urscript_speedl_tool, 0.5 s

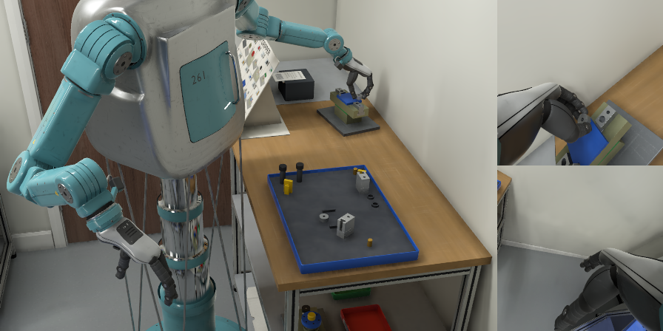R -196 795 893, 0 100 0, 86 0 -51, 96, tips 15 -12 123, 21 106 124, 4 106 125. L 362 929 1982, 0 100 0, -97 0 -23, 15, tips 16 -33 123, 24 -63 125, 6 -63 124. Base. Camera 1888, 0 52 85, 100 1 0

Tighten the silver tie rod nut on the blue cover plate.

speedl(in_tool([0.000, 0.000, 0.000, 0.00, 0.00, 0.00]), a=5) # right
rq_move(0) # right
set_thumb([0.000, 0.000, 0.000]) # right
set_index([0.000, 0.000, 0.000]) # right
set_middle([0.000, 0.000, 0.000]) # right
speedl(in_tool([-0.003, -0.001, 0.000, -0.01, -0.02, 1.14]), a=5) # left
rq_move(252) # left
set_thumb([-0.002, 0.013, 0.006]) # left
set_index([0.001, -0.007, 0.003]) # left
set_middle([0.001, -0.008, 0.005]) # left
set_base([0.000, 0.000, 0.000])
